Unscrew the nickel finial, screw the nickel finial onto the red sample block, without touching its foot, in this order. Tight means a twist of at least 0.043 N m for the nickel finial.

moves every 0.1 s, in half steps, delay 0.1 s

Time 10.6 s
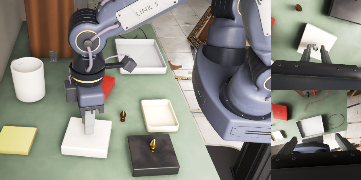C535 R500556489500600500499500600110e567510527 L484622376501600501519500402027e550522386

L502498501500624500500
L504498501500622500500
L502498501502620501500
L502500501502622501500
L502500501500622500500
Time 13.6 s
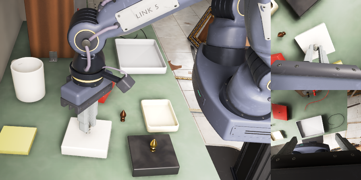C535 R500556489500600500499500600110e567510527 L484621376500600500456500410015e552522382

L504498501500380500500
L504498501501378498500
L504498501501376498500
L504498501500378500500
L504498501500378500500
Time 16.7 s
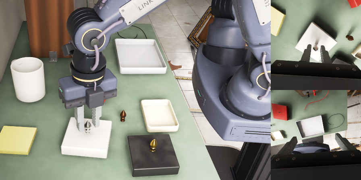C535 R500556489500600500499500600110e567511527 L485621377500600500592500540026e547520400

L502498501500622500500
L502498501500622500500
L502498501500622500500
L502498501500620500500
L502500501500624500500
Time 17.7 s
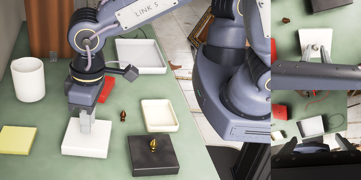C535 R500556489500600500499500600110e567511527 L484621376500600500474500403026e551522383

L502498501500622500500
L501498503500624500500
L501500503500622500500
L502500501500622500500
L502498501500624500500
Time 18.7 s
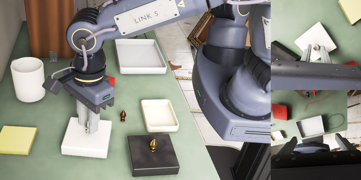C535 R500556489500600500499500600110e567511527 L484621376500600500431500572020e554526372

L502498501500492500500
L502498501500450500500
L502498501500404500500
L502498501500382500500
L502498501500378500500
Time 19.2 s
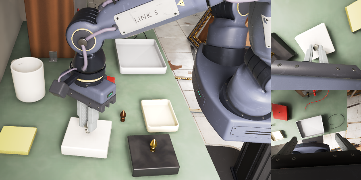C535 R500556489500600500499500600110e567511527 L484621376500600500411500545015e554526373

L502498501500376500500
L502498501500380500500
L502498501500378500500
L502498501500376500500
L504498501498376499500
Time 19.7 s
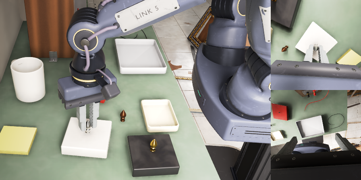C535 R500556489500600500499500600110e567511527 L484621376500600500420500440015e553523379

L504498501500378500500
L504498501500376500500
L504498501500376500500
L504498501501380498500
L504498501500378500500
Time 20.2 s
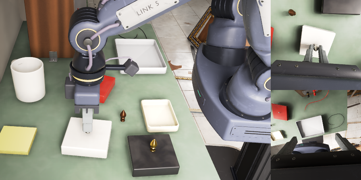C535 R500556489500600500499500600110e567511527 L484621376500600500521500402015e551521386

L504498501500378500500
L504498501500378500500e486498537
L504498501500376500500
L504498501500380500500
L504498501500376500500
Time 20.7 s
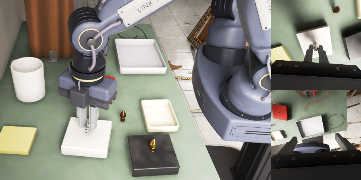C535 R500556489500600500499500600110e567511527 L484621376500600500597500476015e548520395

L504498501500378500500
L502498501500378500500
L502498501500378500500
L502498501500378500500
L502498501500378500500
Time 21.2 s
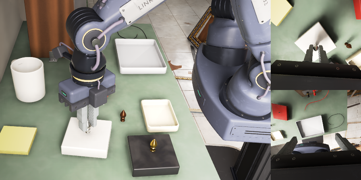C535 R500556489500600500499500600110e567511527 L484621376500600500555500584015e544521406

L502498501500376500500
L502498501500384500511
L502498501498430499500
L502498501498474499500
L502498501500496500500
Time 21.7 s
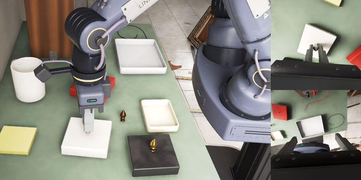C535 R500556489500600500499500600110e567511527 L484621376500600500471500596015e541523414

hold
hold
hold
hold
L502498501500550500500
L502498501500600500500
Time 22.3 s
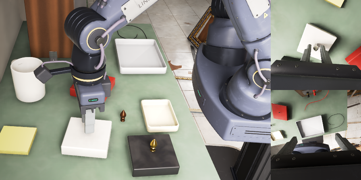C535 R500556489500600500499500600110e567511527 L484621376500600500470500595026e541523414

L502498501500622500500
L502500501500622500500
L502500501500624500500
L502498501499622502500
L502498501499622502500
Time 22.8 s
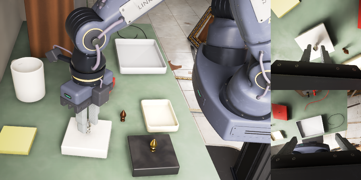C535 R500556489500600500499500600110e567511527 L484621377500600500565500576026e545521404

L502498501500620500500
L502498501501622498500
L502498501500622500500
L502498501500622500500
L502498501500622500500
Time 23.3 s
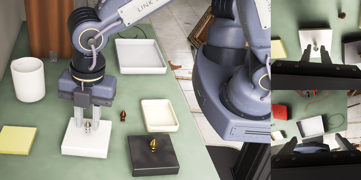C535 R500556489500600500499500600110e567511527 L484621377500600500596500473026e549520394

L502498501500622500500
L504500501500624500500
L502500501500622500500
L502498501500622500500
L502498501500622500500
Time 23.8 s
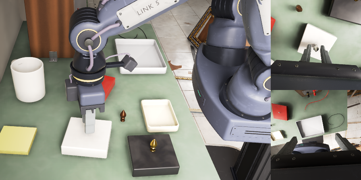C535 R500556489500600500499500600110e567511527 L484621377500600500506500400026e551522385

L502498501500622500500
L502498501500624500500
L502498501500624500500
L502498501500622500500
L502498501500622500500
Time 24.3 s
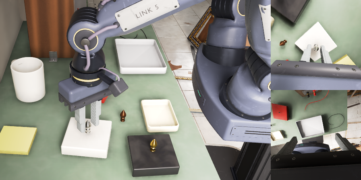C535 R500556489500600500499500600110e567511527 L485621377500600500419501441026e553523379

L502500501500624500500
L501500503500622500500
L501498503499622502500
L502498501499616502486
L502498501500574500500
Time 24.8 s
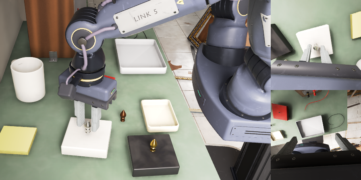C535 R500556489500600500499500600110e567511527 L484621377500600500412500547026e554526373

hold
L502498501500504500500
L502498501
hold
L502498501500492500500
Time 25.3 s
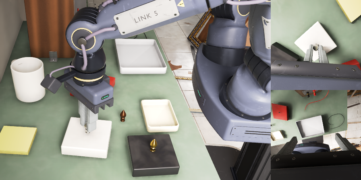C535 R500556489500600500499500600110e567511527 L485621377500600500432500573015e554526372

L502498501500450500497
L502498501500404500500
L502498501499382502500
L502498501499378502500
L502498501500376500500
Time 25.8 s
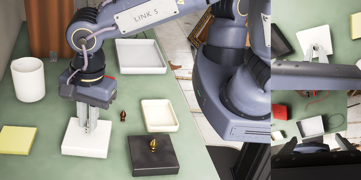C535 R500556489500600500499500600110e567511527 L484621377500600500401500513015e554524376

L502498501501378498500
L504498501500376500500
L504498501500376500500
L504498501500378500500
L504498501501376498500
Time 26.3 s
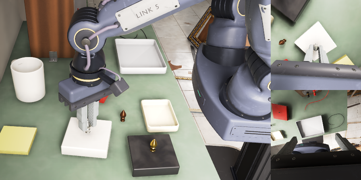C535 R500556489500600500499500600110e567511527 L484621377499600500436500423015e552523381

L504498501501376498500
L504498501501380498500
L504498501500378500500
L503498503500376500500
L503498503500378500500
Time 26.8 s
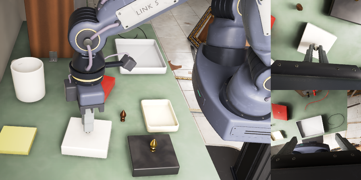C535 R500556489500600500499500600110e567511527 L484621376500600500542500409015e551521387

L503498503500378500500
L503498503500378500500
L503498503502378501500
L503498503502376501500
L503498503500380500500e484502543
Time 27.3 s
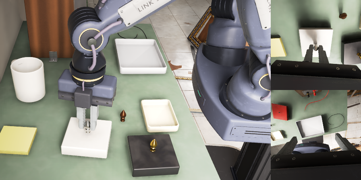C535 R500556489500600500499500600110e567511527 L484621376500600500600500499015e548520395

L503498503500378500500
L503498503500376500500
L501498503500376500500
L501498503500376500500
L501498503500376500500
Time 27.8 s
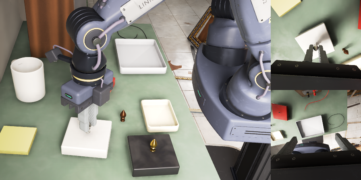C535 R500556489500600500499500600110e567511527 L485621376500600500545500589015e545521406

L501498503500384500511
L501498503500430500500
L501498503500472500500
hold
hold
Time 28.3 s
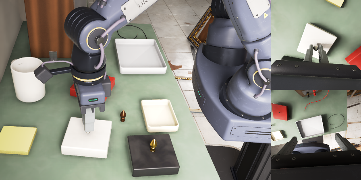C535 R500556489500600500499500600110e567511527 L484621377500600500469500595022e541523414

L503498499
hold
hold
hold
L502498501499550502500
L502498501500600500500
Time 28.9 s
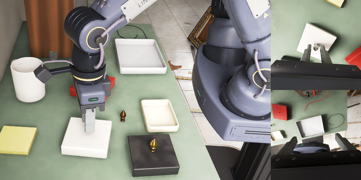C535 R500556489500600500499500600110e567511527 L484621377500600500472500596026e541523414

L503498499500624500500
L500500500500624500500
L502500501502622501500
L502498501500624500500
L502498501500622500500
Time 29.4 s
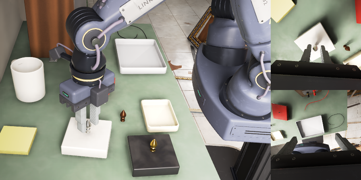C535 R500556489500600500499500600110e567511527 L485621377500600500573500568026e545521404

L502498501500624500500
L503498499502622501500
L502498501502622501500
L502498501500624500500
L502498501500622500500
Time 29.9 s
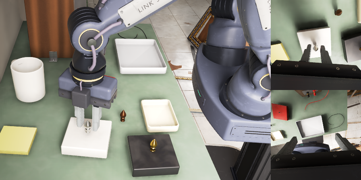C535 R500556489500600500499500600110e567511527 L485621377500600501593500464026e549520394

L502498501500624500500
L502500501500624500500
L502498501500622500500
L502498501500622500500
L502498501500622500500
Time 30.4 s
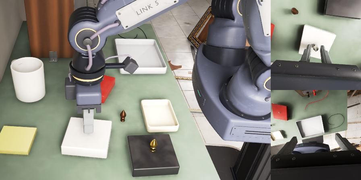C535 R500556489500600500499500600110e567511527 L485621376501600500507500400026e551521386

L502500501500624500500
L502500501500622500500
L502498501500622500500
L502498501500622500500
L502498501500622500500
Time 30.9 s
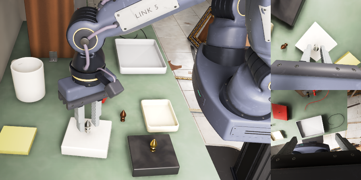C535 R500556489500600500499500600110e567511527 L485621376501600500413500451026e552523379

L502498501500622500500
L502498501500622500500
L501500503500622500500
L501500503500612500486
L502498501500574500500
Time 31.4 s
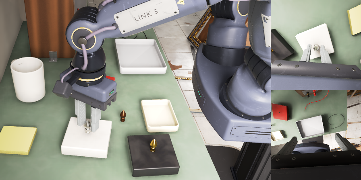C535 R500556489500600500499500600110e567511527 L484621376500600500417500556026e554525373

hold
hold
L502498501500492500500
L502498501500450500500
L502498501500404500500
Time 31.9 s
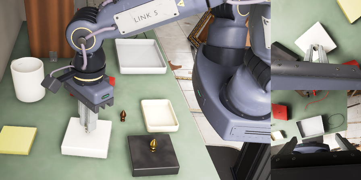C535 R500556489500600500499500600110e567511527 L484621376500600500428500569015e554526372

L502498501499382502500
L502498501499378502500
L502498501500378500500
L502498501500378500500
L502498501500378500500
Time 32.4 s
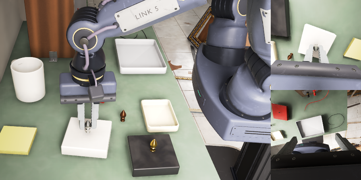C535 R500556489500600500499500600110e567511527 L484621376500600500405500470015e553524377

L504498501500376500500
L504498501500378500500
L504498501500378500500
L504498501501378498500
L504498501501376498500
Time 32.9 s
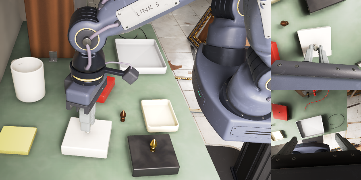C535 R500556489500600500499500600110e567511527 L484621376500600500487500401015e552522383

L504498501500378500500
L504498501500378500500
L504498501500378500500
L503498503500376500500
L503498503500378500500
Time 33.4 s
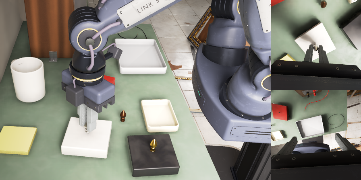C535 R500556489500600500499500600110e567511527 L484621376500600500590500456015e549520392

L503498503500380500500
L503498503500376500500
L503498503502376501500
L501498503502380501500
L501498503500378500500
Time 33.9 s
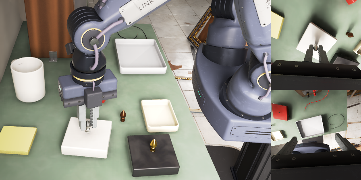C535 R500556489500600500499500600110e567511527 L484621376500600501586500551015e547520399

L501498503500376500500e479508550
L502498501500378500500
L502498501500376500500
L502498501498384499511
L502498501498428499500e484512537
